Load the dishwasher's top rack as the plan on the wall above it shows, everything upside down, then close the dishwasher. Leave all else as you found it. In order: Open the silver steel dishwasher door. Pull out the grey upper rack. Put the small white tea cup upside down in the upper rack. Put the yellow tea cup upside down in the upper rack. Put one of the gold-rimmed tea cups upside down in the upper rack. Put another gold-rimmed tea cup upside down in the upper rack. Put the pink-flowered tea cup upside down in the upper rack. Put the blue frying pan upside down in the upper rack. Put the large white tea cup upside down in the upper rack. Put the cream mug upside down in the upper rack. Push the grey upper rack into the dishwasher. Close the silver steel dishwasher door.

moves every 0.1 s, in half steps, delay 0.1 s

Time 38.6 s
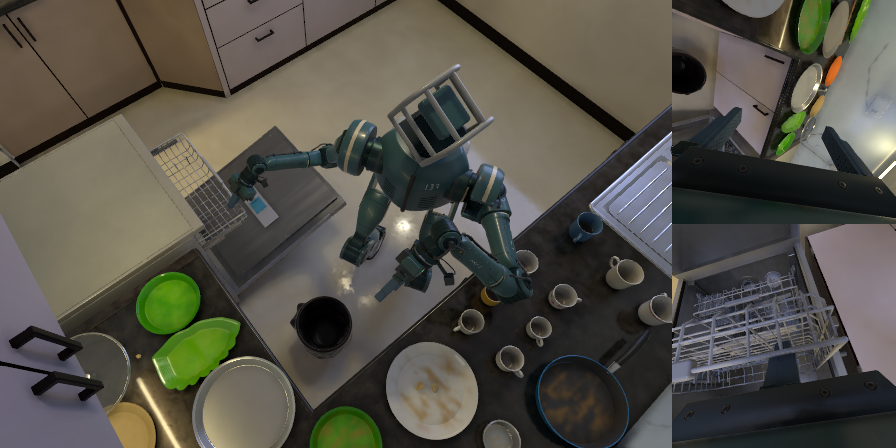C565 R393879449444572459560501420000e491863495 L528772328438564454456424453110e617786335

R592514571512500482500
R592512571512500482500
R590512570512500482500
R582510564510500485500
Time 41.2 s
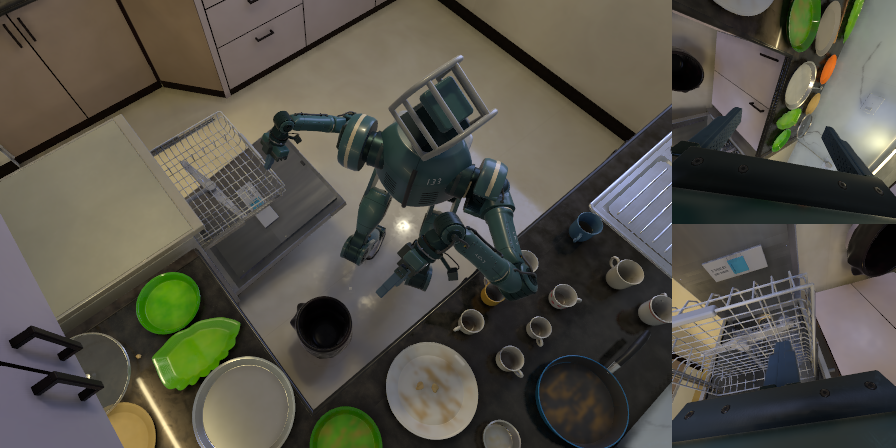C565 R429854476462588471560500420000e512841515 L528762328438564454456424453110e616776336

R500462500e500460500 L500462500e500462500
R500470500e503462497 L500470500e503466500
R500484500e505474494 L500484500e504480498
hold
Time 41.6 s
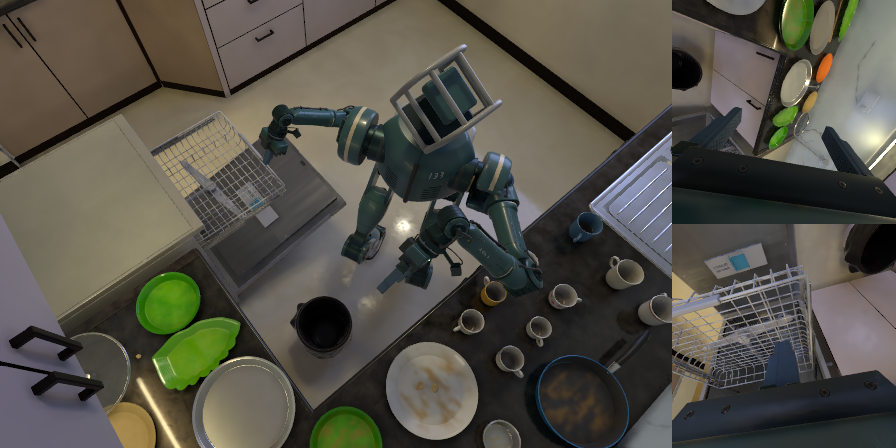C565 R429846476462588471560500420000e513832515 L528754328438564454456424453110e617768335

hold
hold
hold
R500500500 L512508492504496501470
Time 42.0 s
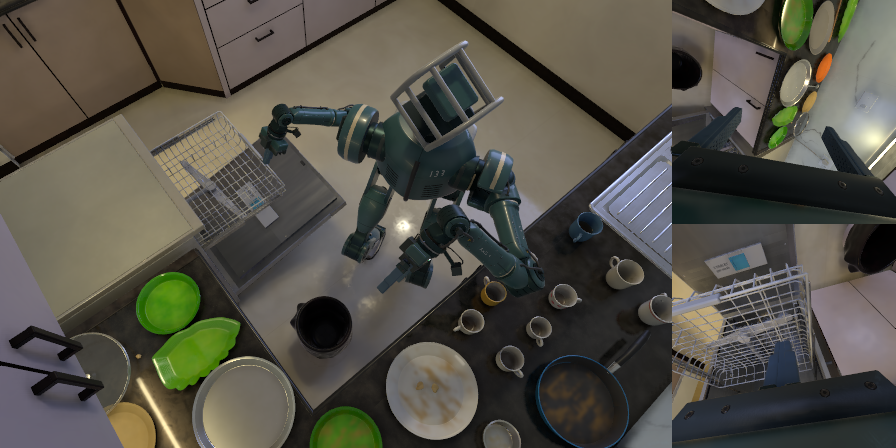C565 R429846476462588471560500420000e513832515 L528754328438564454456424453110e617768335

L526518480510492500500
L549534465517484501500
L566546450523478503500
L578556442527474504500
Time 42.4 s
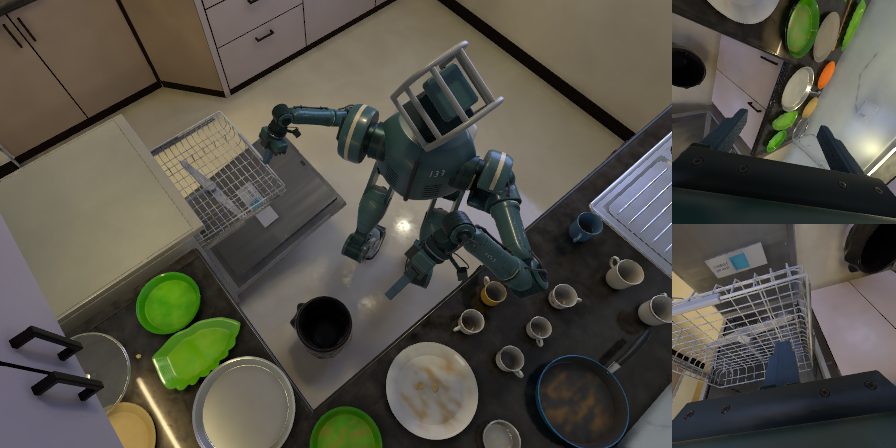C565 R429846476462588471560500420000e513832515 L533758324441567455459427445091e621771335

L584558440529474503500
L589558443530472501500
L593558449530470501500
L596558457529470503500
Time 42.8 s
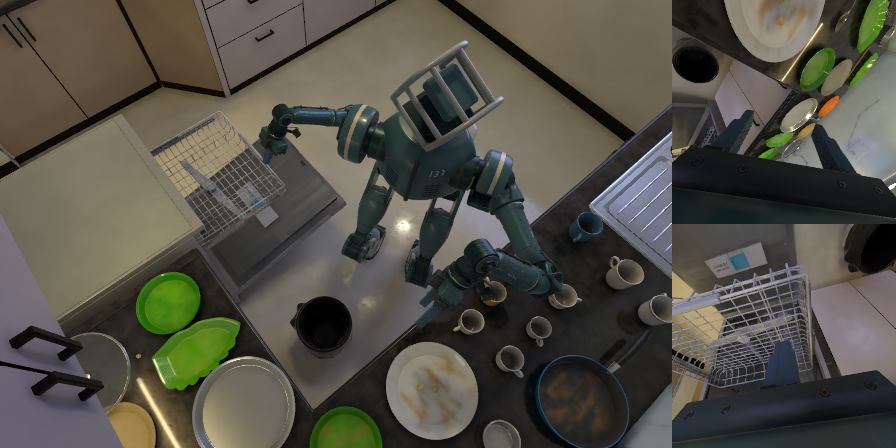C565 R429846476462588471560500420000e513832515 L551769311447574459474440425080e636779338

L599558466529470503500
L604558473527468501500
L606556477527468501500
L609552482526466503500
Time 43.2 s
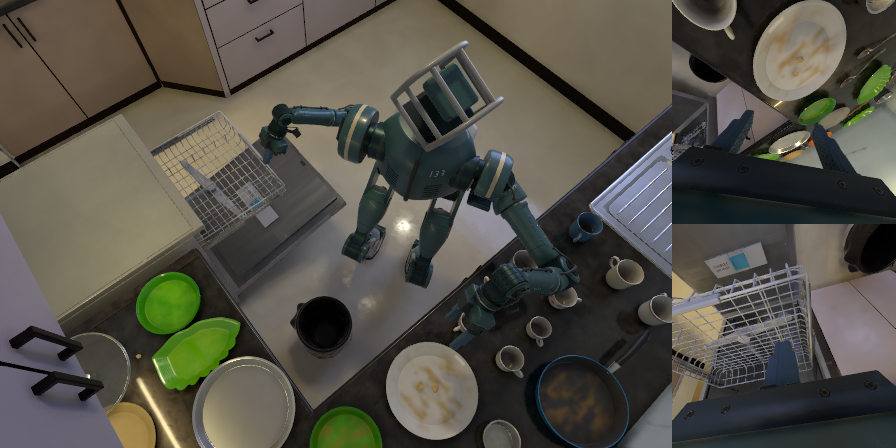C565 R429846476462588471560500420000e513832515 L572782304455582464493457410080e651785344

L608550490524464502500
L609546498524464499500
L613540503524464499500e569480561
L615536510523462500500
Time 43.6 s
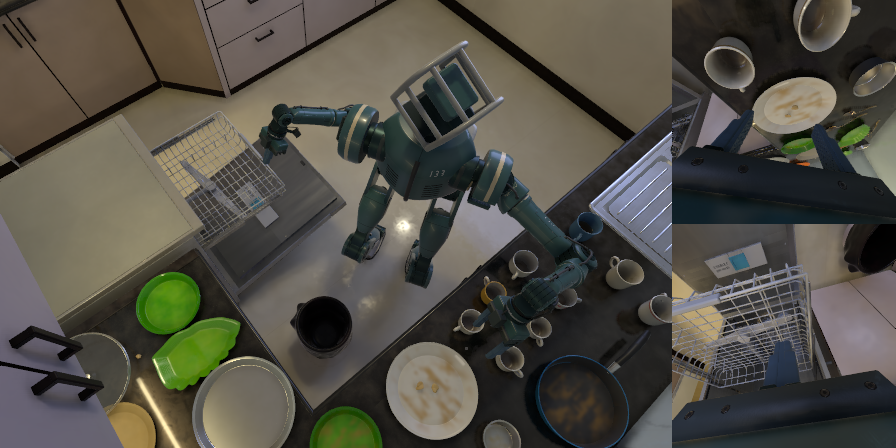C565 R429846476462588471560500420000e513832515 L598794301463588470521477405080e670785358

L617532517523462500500
L615526523521462499500
L617518527520460498500
L612512533518460497500
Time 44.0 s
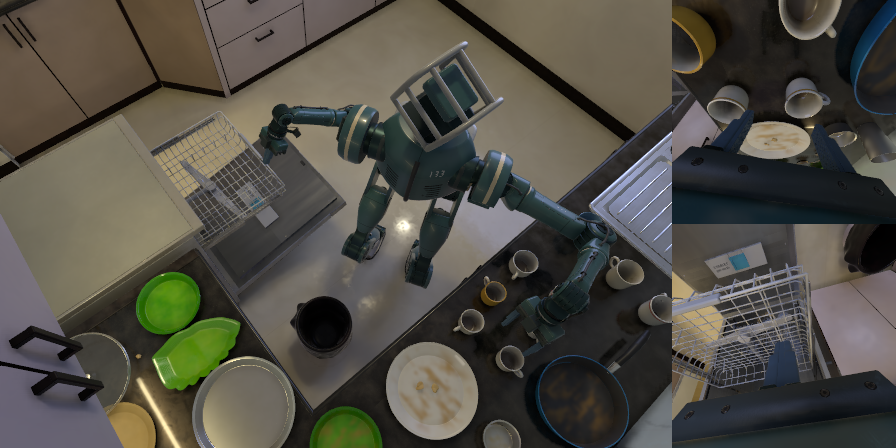C565 R429846476462588471560500420000e513832515 L619800304470592475544490411080e680780371

L600508532517462495500
L575506525513472497500
L550504517510482498500
L524502509
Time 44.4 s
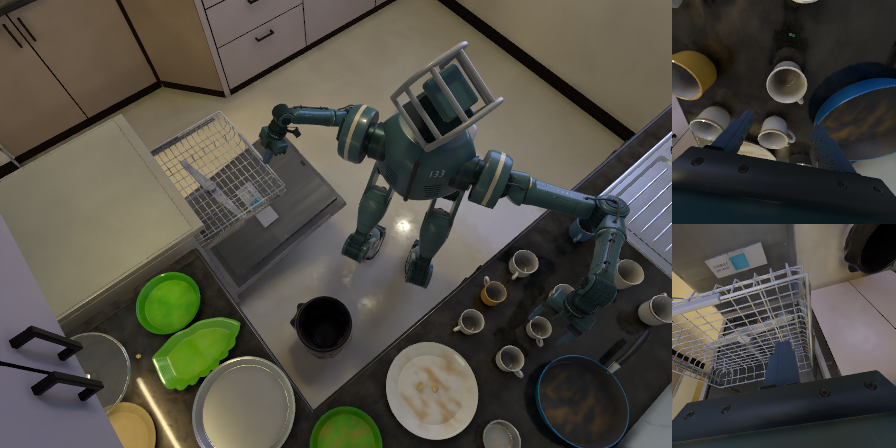C565 R429846476462588471560500420000e513832515 L640802310478595479566499425080e687771385

hold
L500500500500500500500
hold
L500502500
L499510502500502500500
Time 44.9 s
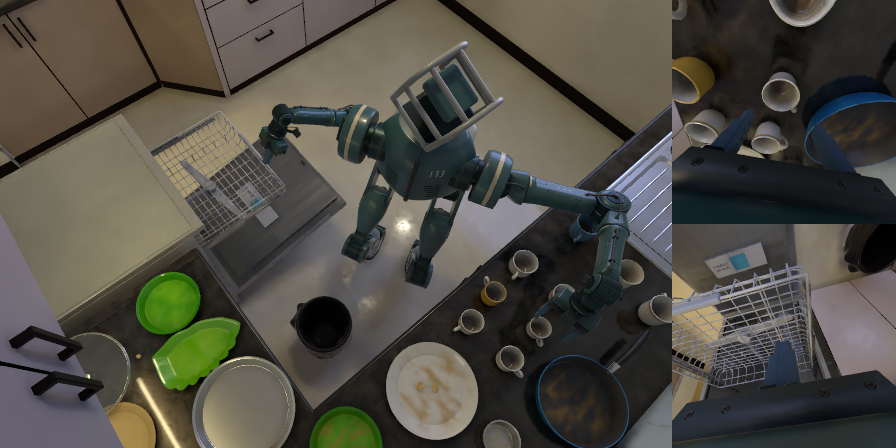C565 R429846476462588471560500420000e513832515 L643802311479596480569500427080e687770387

L496522505500506500500
L494536508500510500500
L492548509500510500500
L494554508500508500500
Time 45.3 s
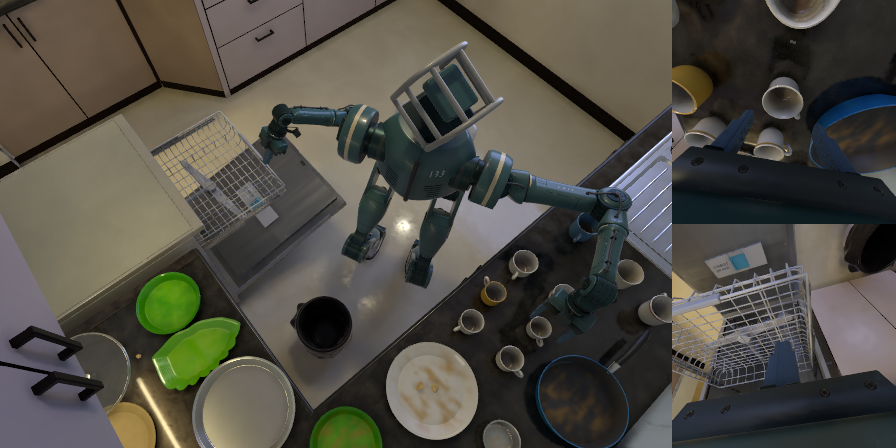C565 R429846476462588471560500420000e513832515 L642808312478596481565500424080e688769388

L495552506500506500500
L497548503
L500540500
L500530500
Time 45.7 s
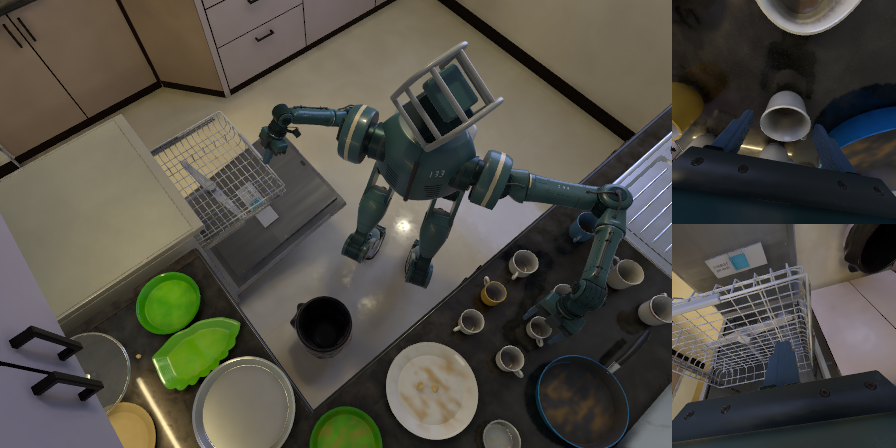C565 R429846476462588471560500420000e513832515 L641819313477596482562500422080e688768390

L500520500
hold
hold
L500500500500500500460
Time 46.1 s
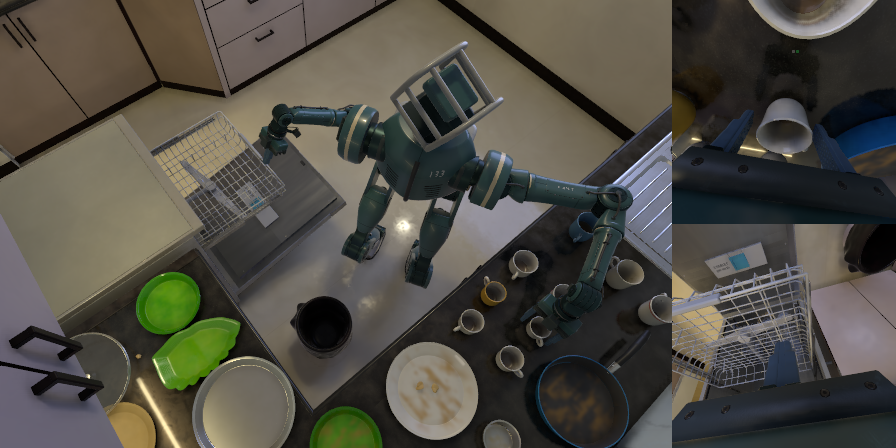C565 R429846476462588471560500420000e513832515 L641822313477596482562500422080e688768390

L500500500500500500460
L500500500500500500460
L500500500500500500460
L500500500500500500490
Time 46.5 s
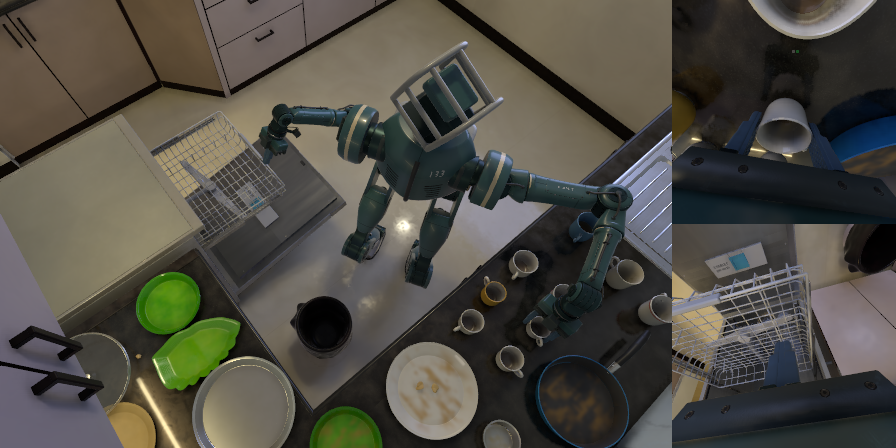C565 R429846476462588471560500420000e513832515 L641822313477596482562500422061e688768390

L500500500500500500490
L500500500500500500490
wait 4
R504498483493496497540 L500486500
R510496459484490495540 L500468500
R518494427471480492540 L500442500
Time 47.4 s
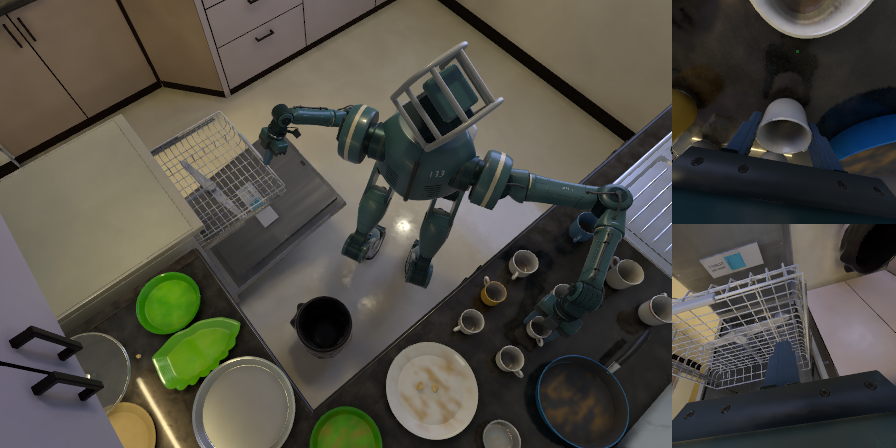C565 R430845472465587465563495422006e512833514 L641819313477596482562500422060e688768390

R526490400460472489540 L498422499
R531486384454468486540 L493410502
R534484381452468487540 L483412505503498503500
R536478382449466487540 L459428513507494508500
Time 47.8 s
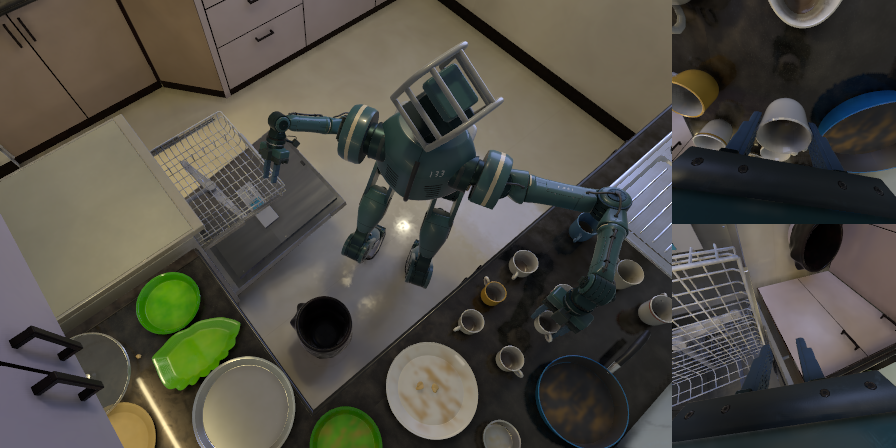C565 R435843453480576438574471440038e509837510 L640804314478596482562500422060e688769389

R539468385449466487540 L433444523510492513500
R539456388449466490500 L406460534513488518500
R542448390449466490500e476532434 L386472539517486524500
R543442396449466490500e476532427 L379478542518486525500
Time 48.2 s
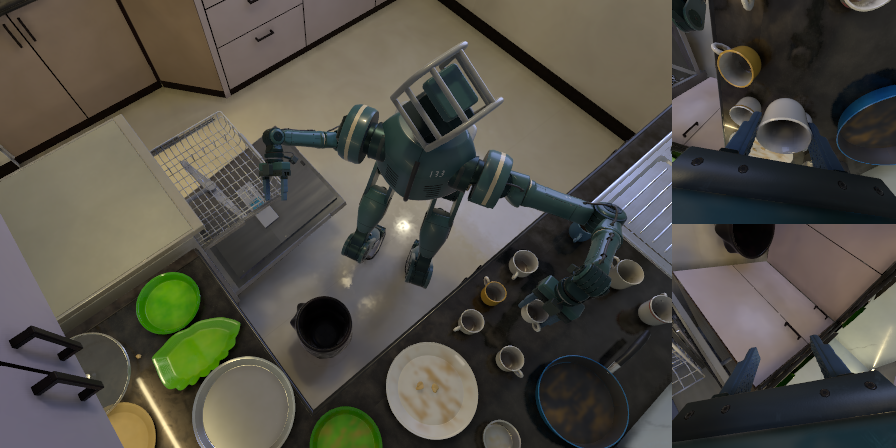C565 R443836428504548412582448475074e504845500 L625793320469594488567513427060e685774380

R545438400448464491500 L378478543518486525500
R544436407448466491500 L377478545518484525500
R545430413448466491500 L375476543520484526500e457522442
R545422418449466493500 L377476542520484526500e451518443
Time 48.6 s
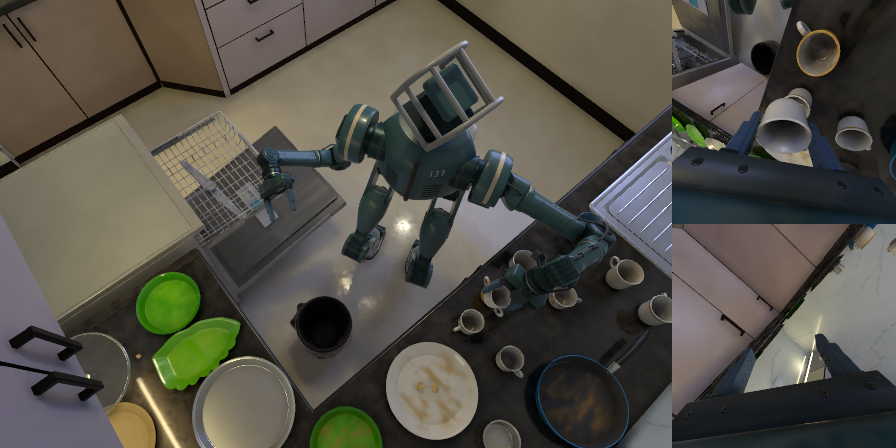C565 R453823407530511405578441518082e499851484 L599788329454589496571534438060e678781367

R546418424449466493500 L378476543518484525500
R546418430449466493500 L378476543518486525500
R545416434449466493500e481510395 L378474543517486527500
R543414440449466493500 L378474540517484527500e433512449
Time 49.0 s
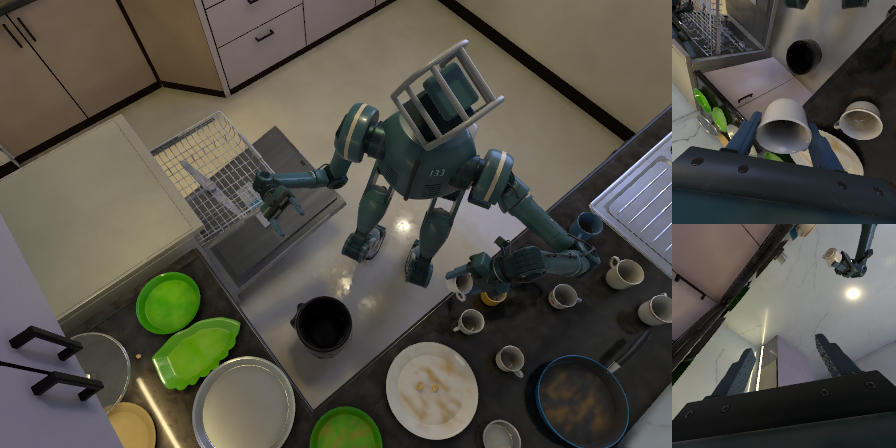C565 R464804388555471422563454562082e494854459 L570782339438578502569556454060e662786352

R544412445449466493500 L379474542520484526500e430504454
R543412453449466493500 L379474542520484526500
R542414457451466494500 L379476542518484525500
R539420462454468494500 L378474540517484527500
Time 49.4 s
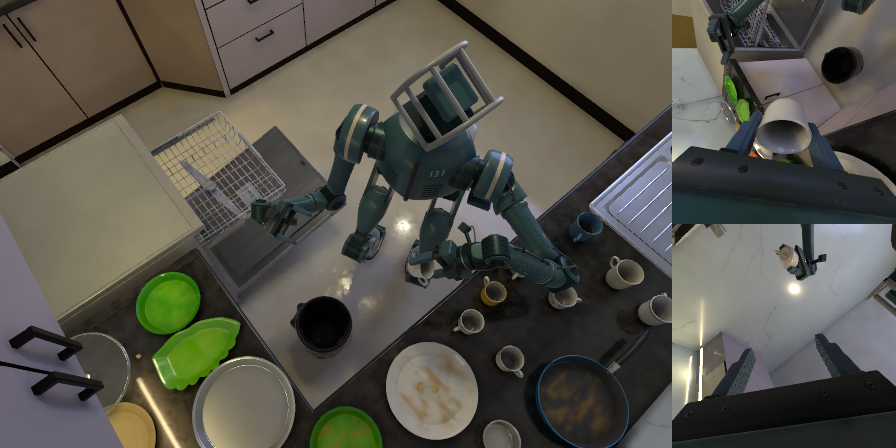C565 R473785377569445454542479588082e492850436 L545777348425566504562573471060e645787342

R533428468459470493500 L378472540517484527500
R524448476471478495500 L381474540518484525500
R514468486483488499500 L381474540518484525500
R507486495493496499500 L381474540517484527500
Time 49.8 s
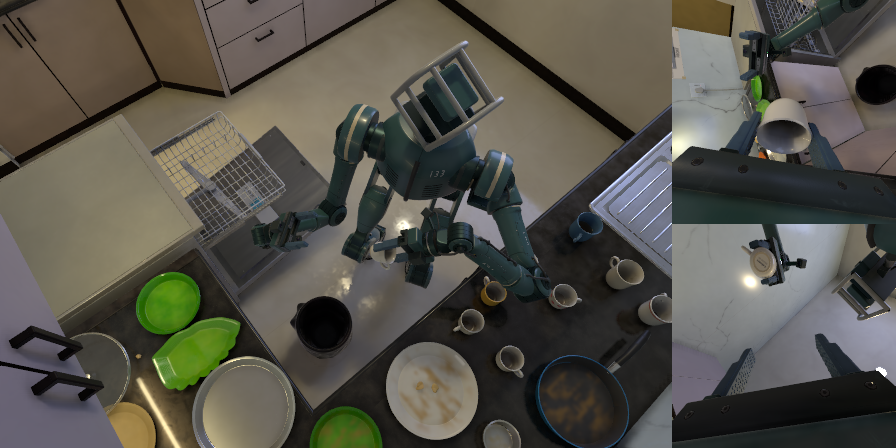C565 R479773372573435480526500597082e493844421 L520771357414551502551585489060e625788336

L382474538517484527500
L386476537517486524500
L396478534515486523500
L420482526511488519500e426502512
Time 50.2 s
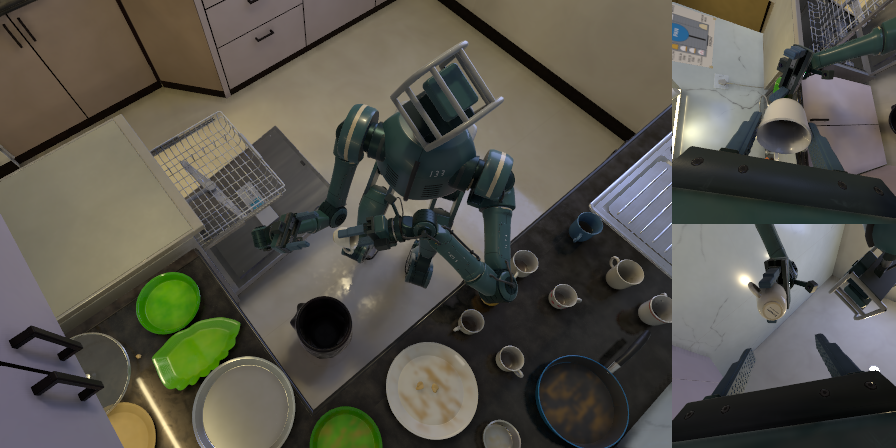C565 R479773372573434481526501597082e493843421 L499766365407538499538593503060e607788336

L447490514506492512500
L473496504503496505500
hold
hold
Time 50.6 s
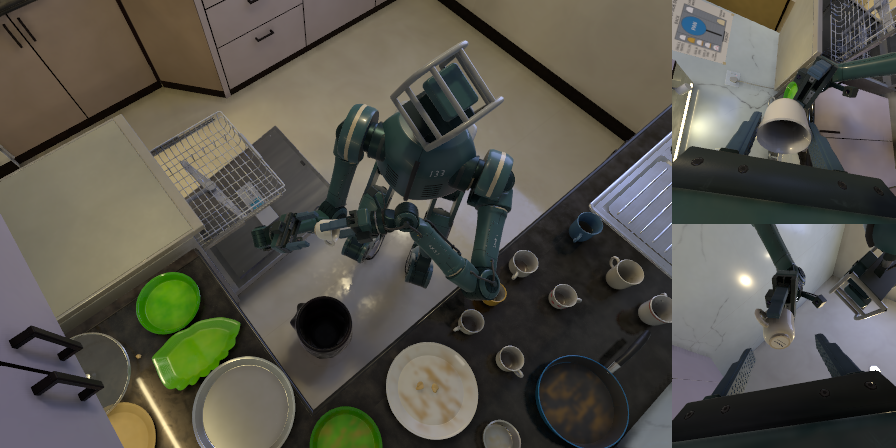C565 R479773372573434481526500597082e493843421 L489764368405531496531595509060e596789338

L501500498
R501500498
R507494495
R514484488
R525474484
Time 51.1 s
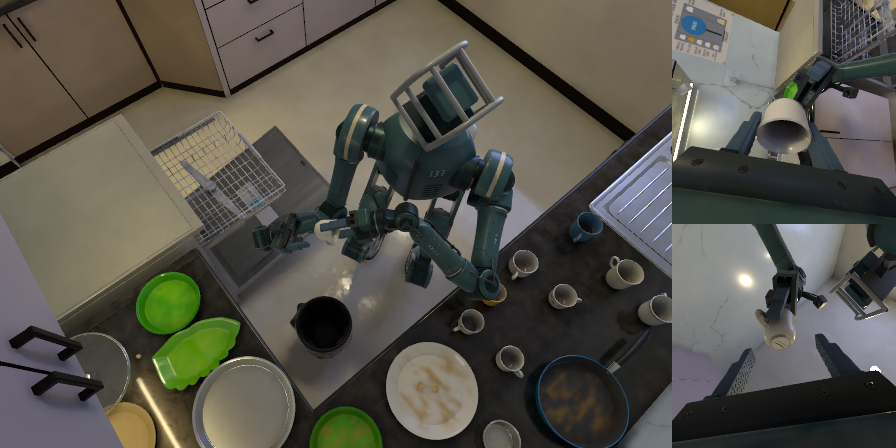C565 R480772371573434481526500597082e493843420 L489764368405531496531595509060e595789338

R533466481
R538464484
R534468489501500498500
R528476494
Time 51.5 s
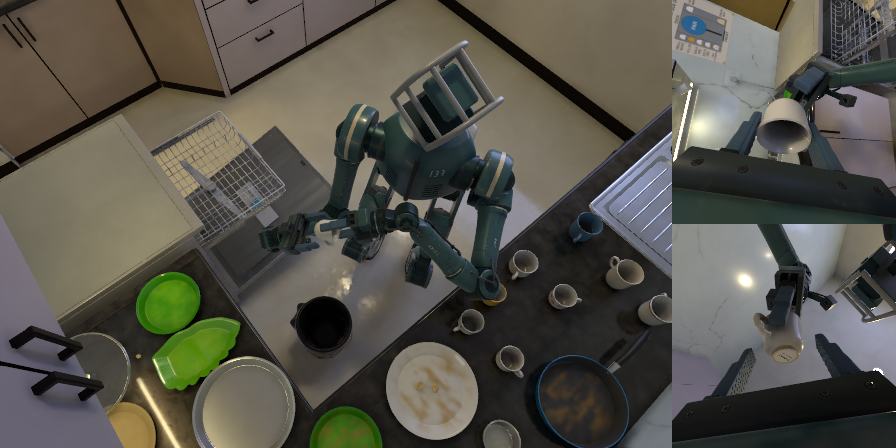C565 R487765367573434481526500597082e496842417 L489764367405531496531595509060e595789338

R519482495
R510490498
hold
hold
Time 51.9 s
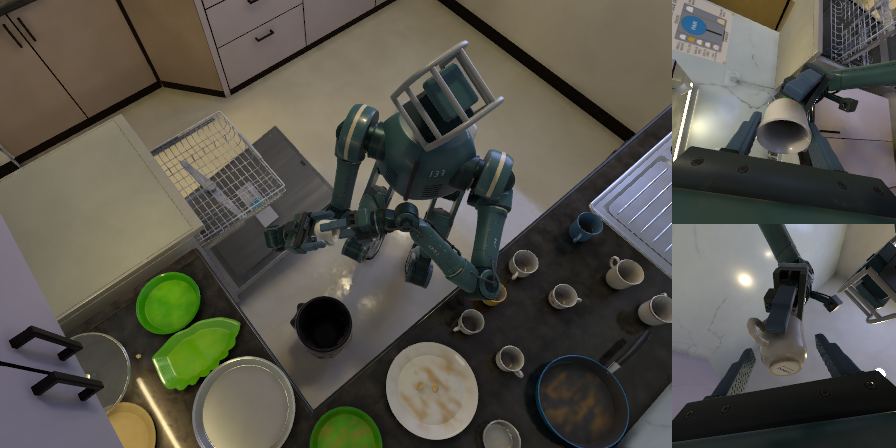C565 R490762367572434481526500597082e498841416 L489764367405531496531595509060e596789338

R500500500500500500460
R500500500500500500460
R500500500500500500460
R500500500500500500460
R500500500500500500460
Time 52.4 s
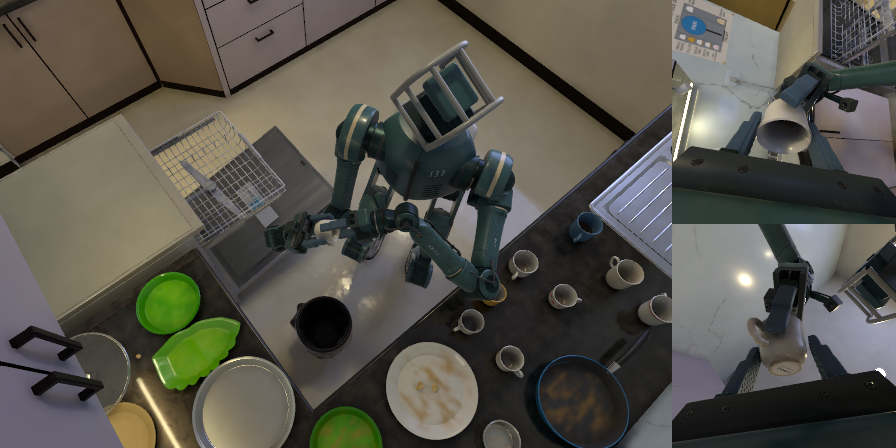C565 R490762367572434481526500597060e498841416 L489764367405531496531595509060e596789338

R500500500500500500490
R500500500500500500490
R500500500500500500490
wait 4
L500500500499500502522
hold
L500500500500500500500
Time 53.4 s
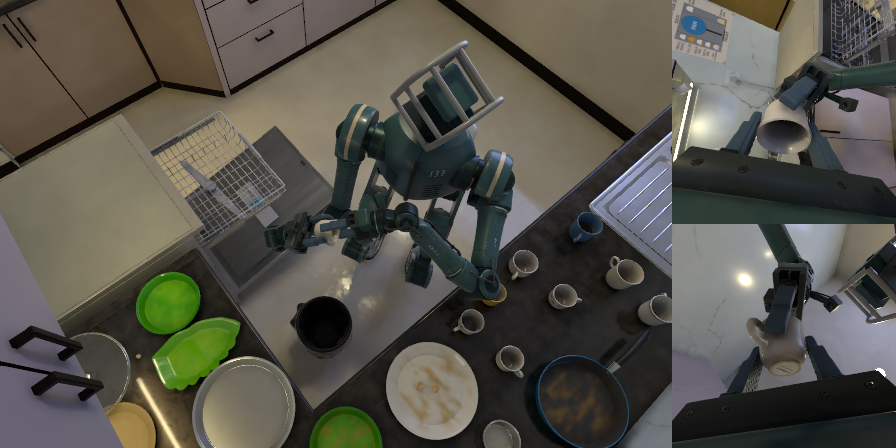C565 R490762367572434481526500597057e498841416 L489764367405531496530595509062e596789338

R500500500
hold
hold
L507498498
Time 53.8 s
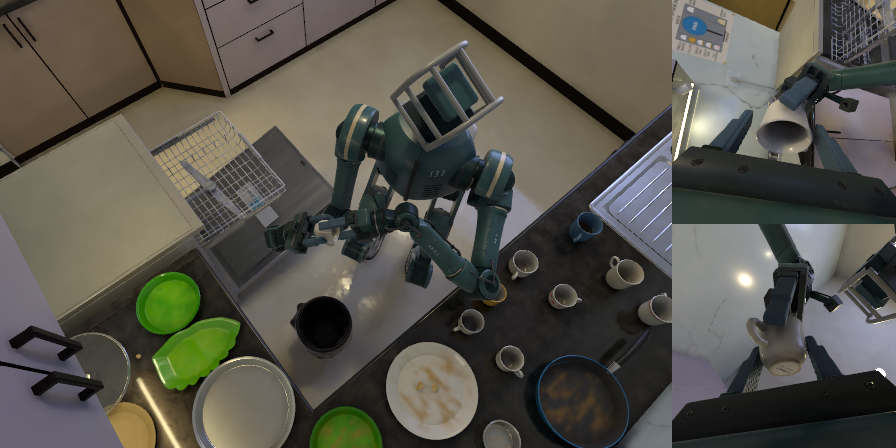C565 R490762367572434481526500597057e498841416 L489764367405531496530595509082e596789338

L519494495
R500500500 L536488490
L555480485
R491508505506504502500 L559478484
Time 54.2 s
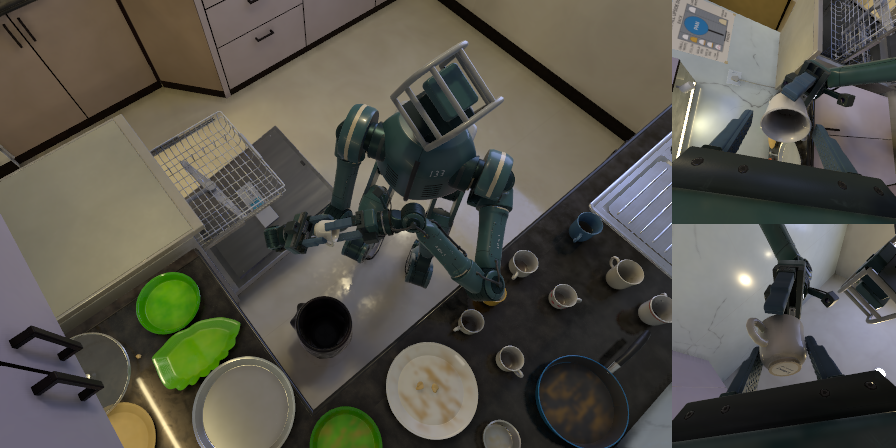C565 R490762367572434481526500597057e498841416 L495762366405531496530595509082e599789337

R479522514513508506500 L553482486
R460542527522514508500 L535488492
R443560536531520512500 L515494497
R431572545537526514500 L504498498
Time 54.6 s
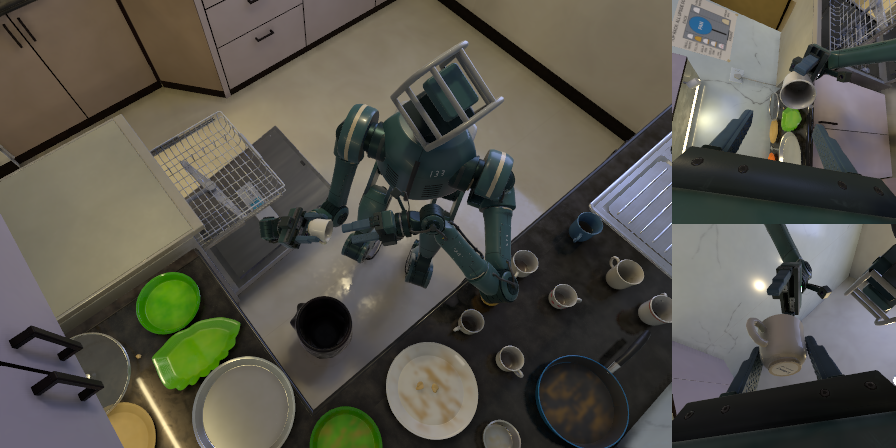C565 R484769371573440467533489594057e494844422 L504759363405531496530595509082e608788336

R424576549542528515500
R424580550544528515500 L500500500
R423580551542528515500e459508593
R420582551542528515500e465500588
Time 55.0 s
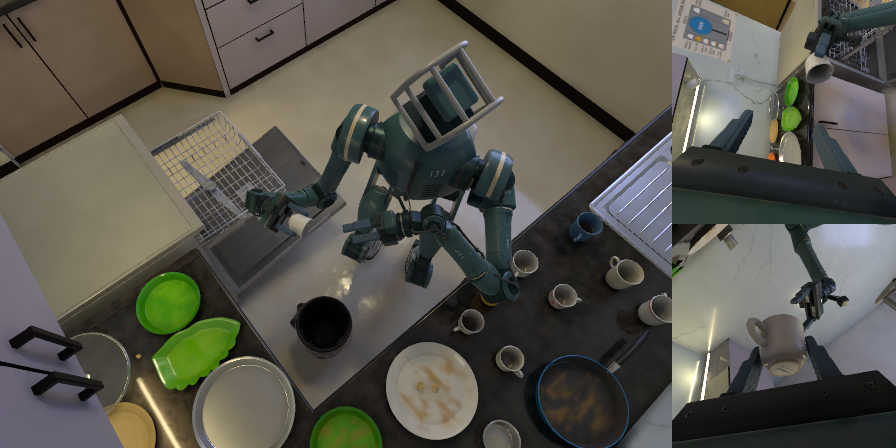C565 R468785381569464437554467578057e484849442 L505759363405531496530595509082e608788336

R420582551542528515500
R420582551543528517500
R421582554544528515500
R419582556544528515500
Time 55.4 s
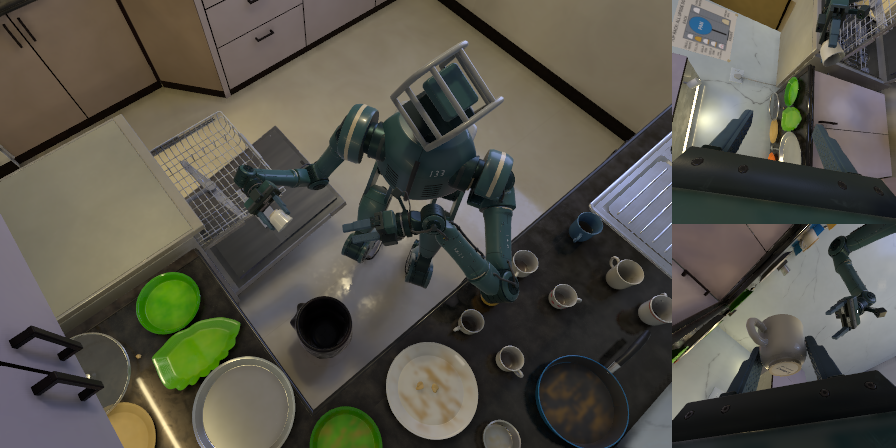C565 R449805394554498416574453548057e476848466 L504759363405531496530595509082e608788336

R418584557542528515500
R417584559542528515500
R417582559544528515500
R416582560544528515500
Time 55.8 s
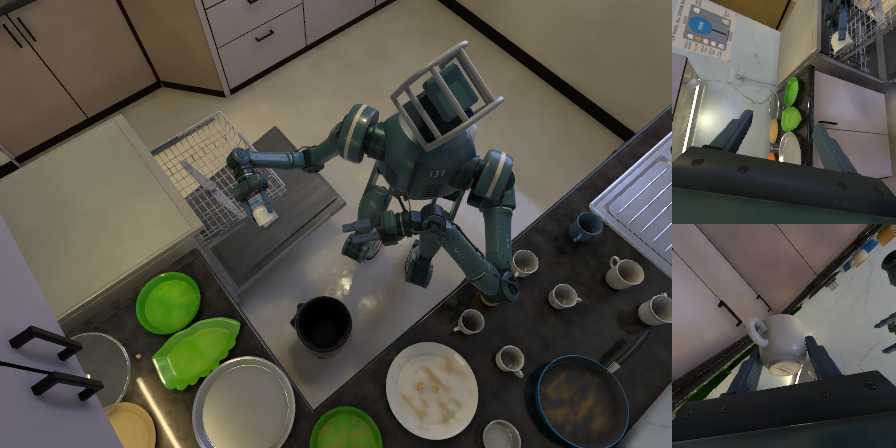C565 R433820406537526411585451521057e474844477 L504759363405531496530595509082e608788336

R417582562543528517500
R416584563543528517500
R416582563543530517500
R416580566543530517500
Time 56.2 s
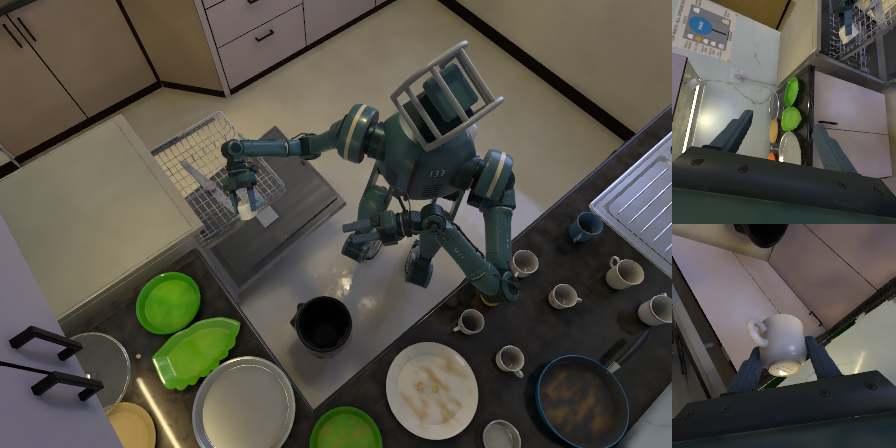C565 R413840421512560421591462484057e470838489 L504759363405531496530595509082e608788336

R415580568543528517500
R416580569544528515500
R416580569544530515500
R419576563542528515500
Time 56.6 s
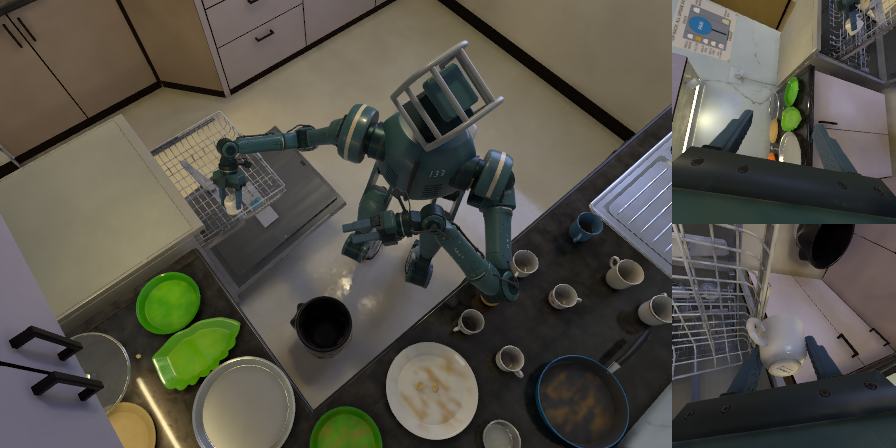C565 R398854434492580441589479460057e468834494 L504759363405531496530595509082e608788336

R423570548537524514500
R430558520527518511500
R439544487515512507500
R446536462507506503500
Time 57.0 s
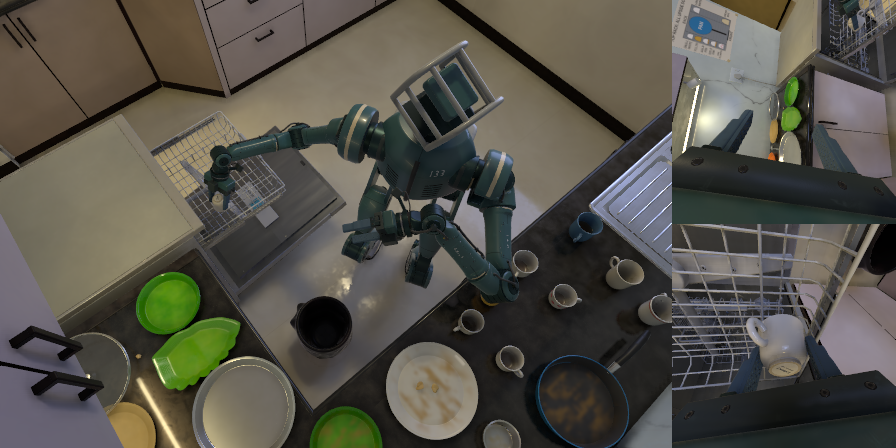C565 R382868442478590463583498444057e463830493 L504759363405531496530595509082e608788336

R450530444
R450528437
R451526433
R455526438499500502500
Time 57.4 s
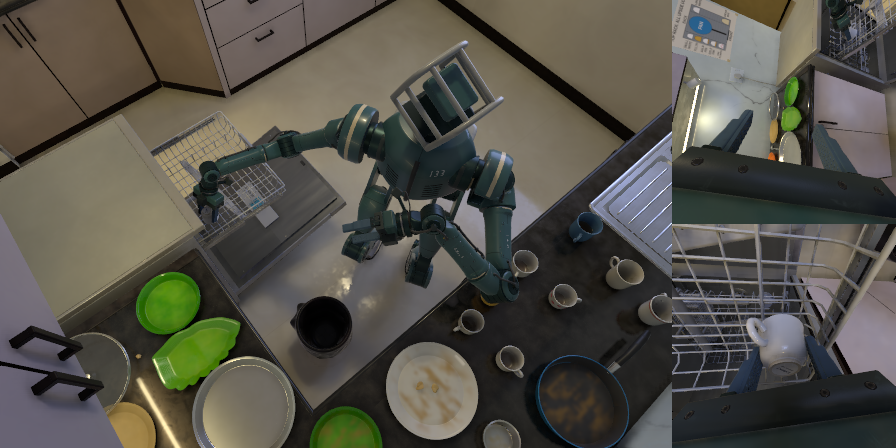C565 R371875432476591466582500443057e454827482 L504759363405531495530595509082e608788336

R461530446
R471536459
R484544472
R493542484
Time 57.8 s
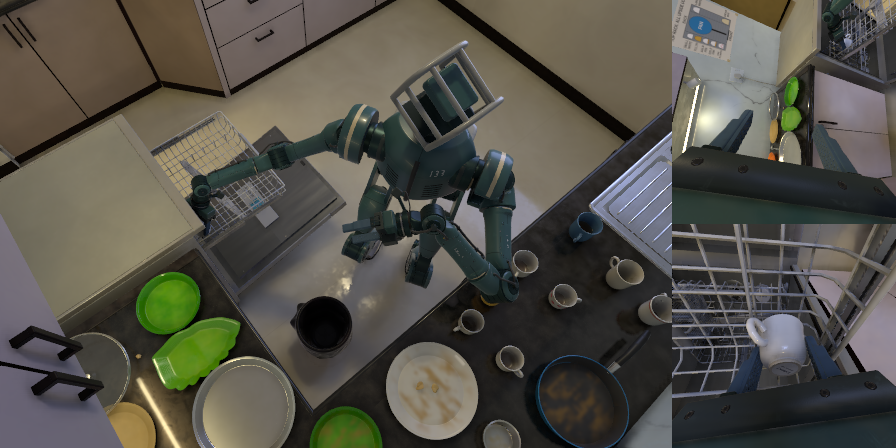C565 R364883423476591466582500443057e448824467 L504759363405531495530595509082e608788336

R498536493
R503540497
R500526497
R499508502500500500510
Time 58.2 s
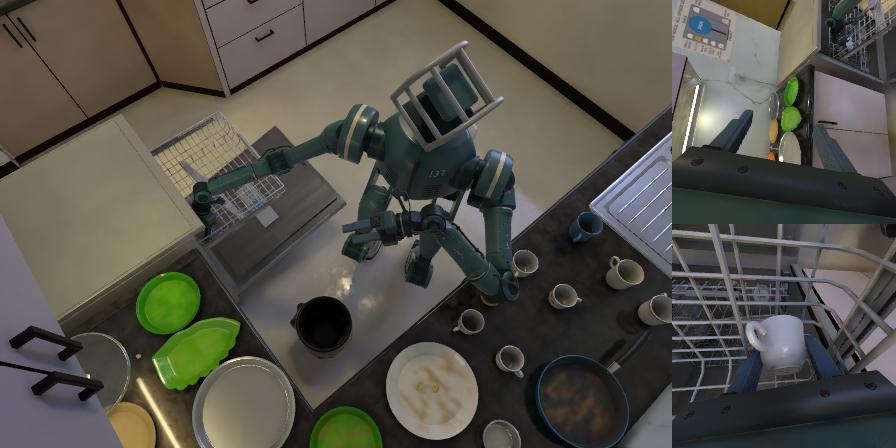C565 R363889421476591465582500443057e447823461 L505759363405531496530595509082e608788336

R500508503500502500507
hold
hold
R500506503
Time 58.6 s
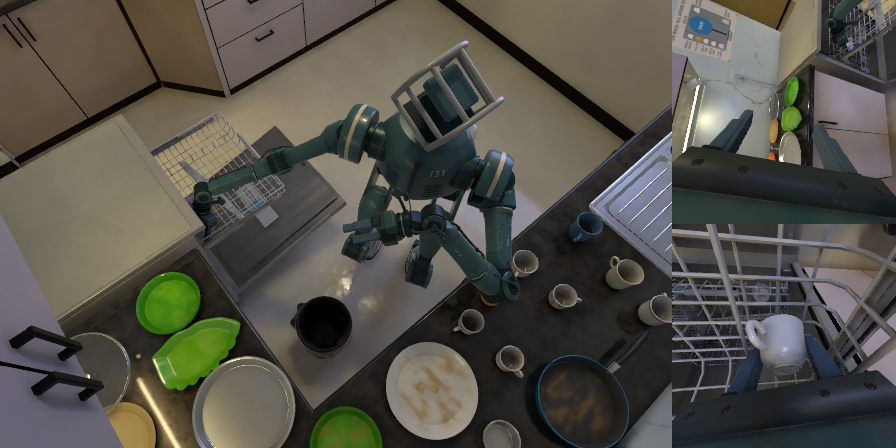C565 R363890421475590465582500443057e447823461 L505759363405531496530595509082e608788336

hold
hold
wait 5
L496500502
hold
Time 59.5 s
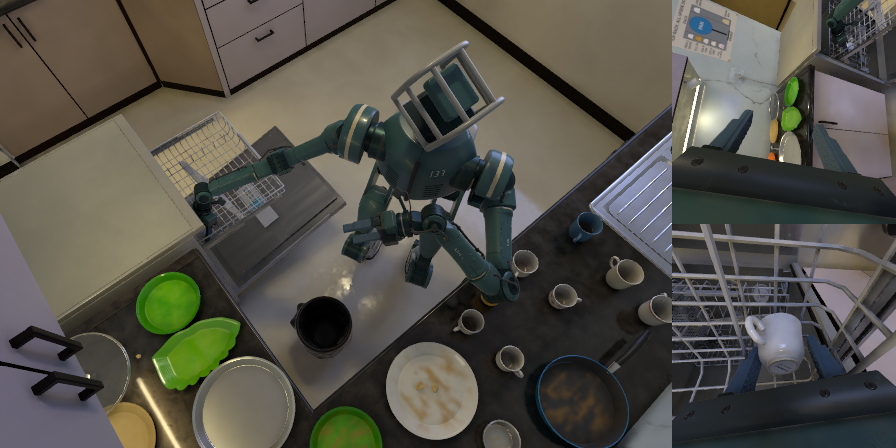C565 R364890421475590465582500442061e447824461 L505759363405531496530595509082e608788336

hold
hold
R498498509
R503486513
R508466522
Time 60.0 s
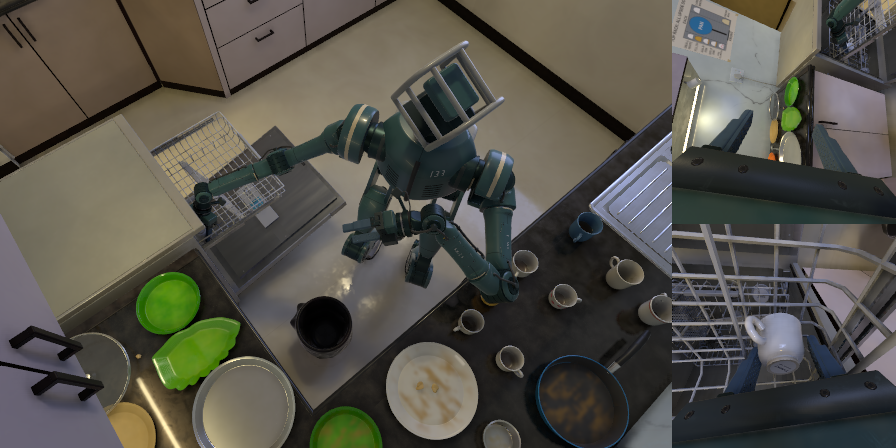C565 R364890421476590465582500443062e447824462 L504759363405531496530595509082e608788336

R510446529
R519436541
R530438552
R549450557e537514581
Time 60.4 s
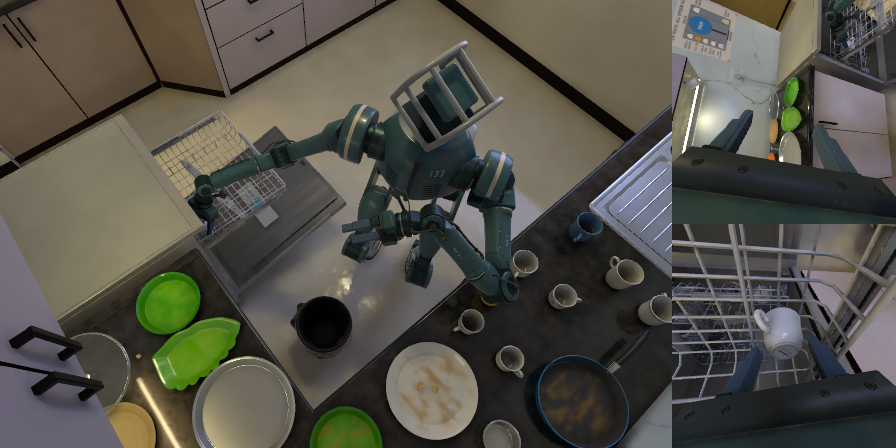C565 R367879428475590465582500442064e451826477 L504759364405531496530595509082e608788336

R557458563e546516578 L498502499
R560464566e549514573
R556468561500498497500e548512562
R542476547e535508543
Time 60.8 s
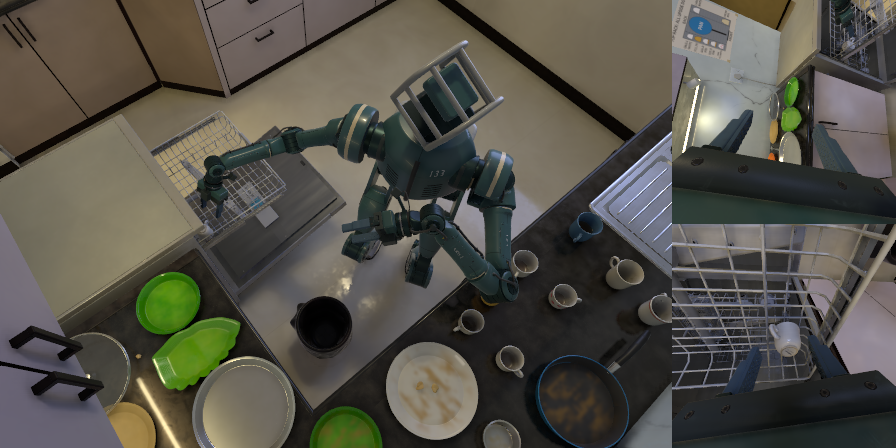C565 R377871439475590466581501442064e459828489 L504759364405531496530595509082e608788336

R527484530
R516494513
R506498502
hold
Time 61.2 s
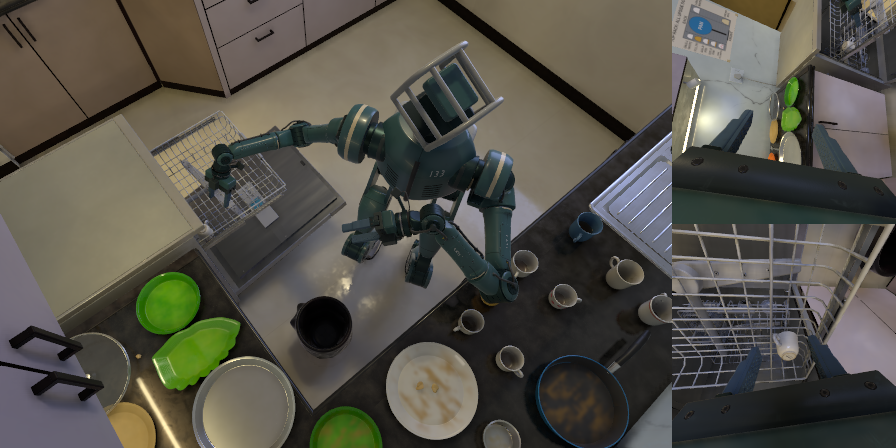C565 R384867446476591465582500443064e464830496 L504759364405531496530595509082e608788336

hold
R500496500 L500496500e507494498
R500486500e502484501 L500486500e506480499
R500470500e502470501 L500470500e503468500
R500456500e502460501 L500456500e500458500
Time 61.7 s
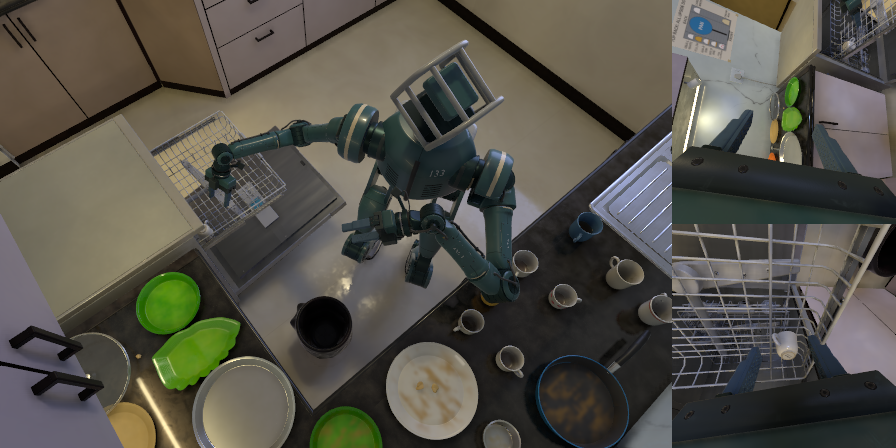C565 R384865446476591465582500443064e464826496 L504757364405531496530595509082e608784335

R500444500e499454502 L500444500e497450500
R500450500e499456502 L502450501e498452499
R500460500e502460501 L502458501e500460500
R500462500e502460501 L500462500e500462500
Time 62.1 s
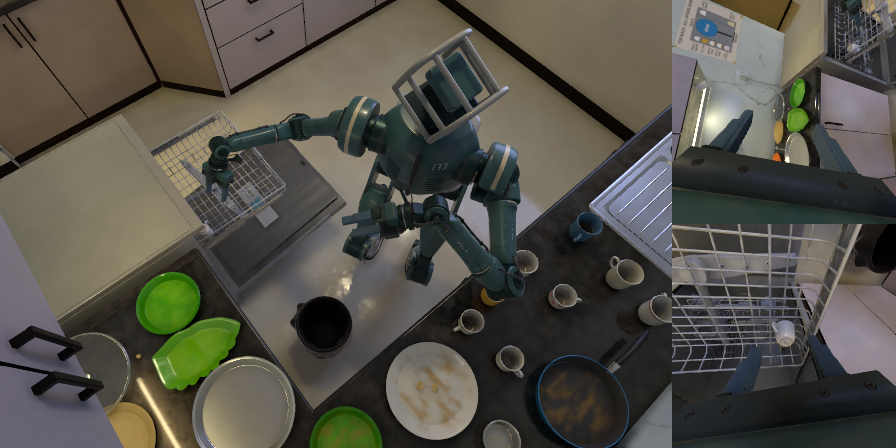C565 R384855446476591465582500443064e464819496 L504747364405531496530595509082e608776335

R500460500e502460501 L498460499e500460500
R500460500e503462500 L500462500e502460501
R500462500e503460500 L500462500e502462501
R500466500e503460500 L500466500e503466500
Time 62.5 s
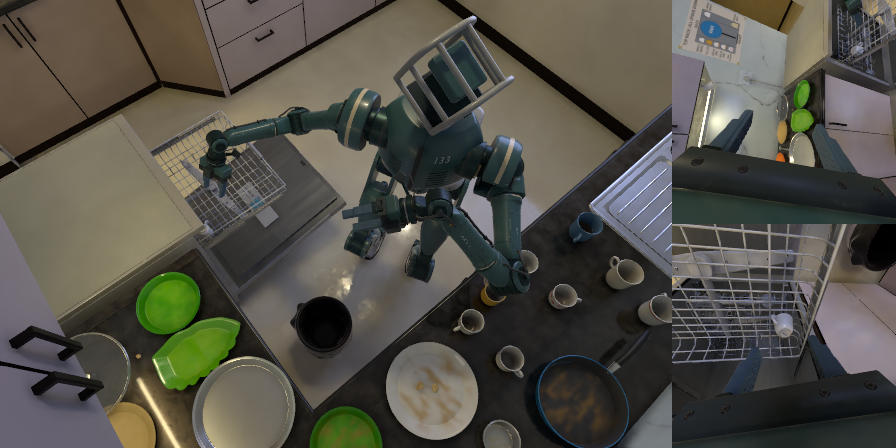C565 R384846447476591465582500443064e464808496 L504738364405531496530595509082e608766335

R500480500e503470500 L500478500e504476501
L500494500
hold
hold
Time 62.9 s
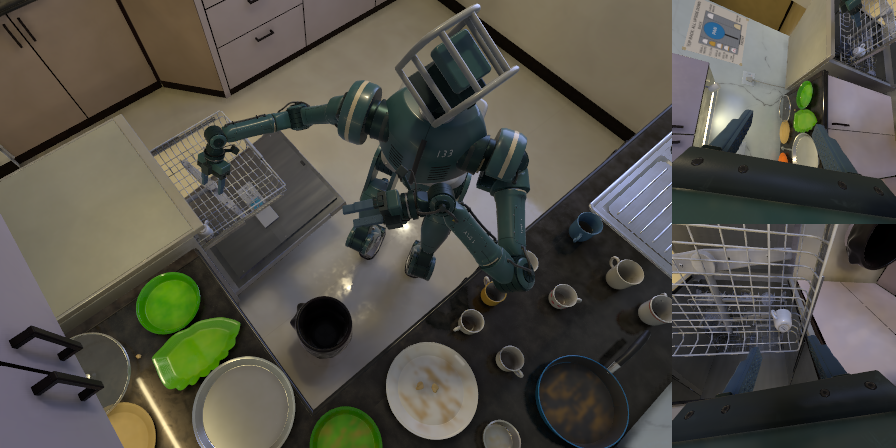C565 R384843447476591465582500443064e464804496 L504734364405531496530595509082e608763335

R500498500
hold
L508504499500502497500
L521514496498504493500
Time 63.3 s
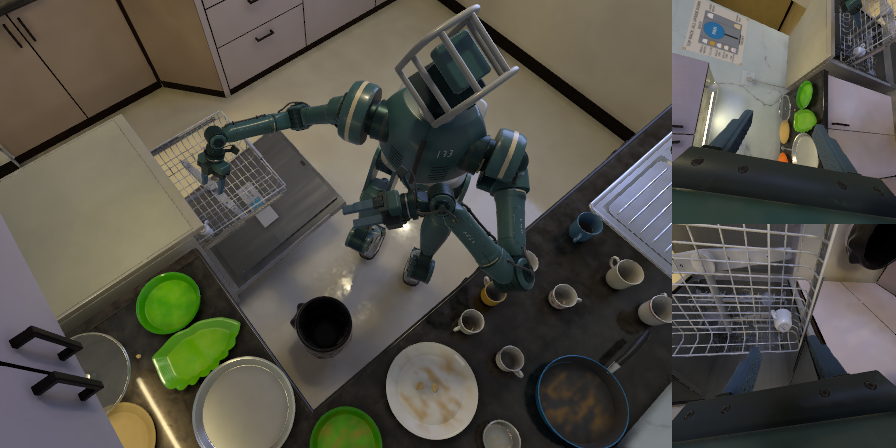C565 R384843446476591465582500443064e464805496 L504734364405531496531595509082e608763335

L546528491496508486500
L570544487493512477500
L589556482490516471500
L600562481488518467500
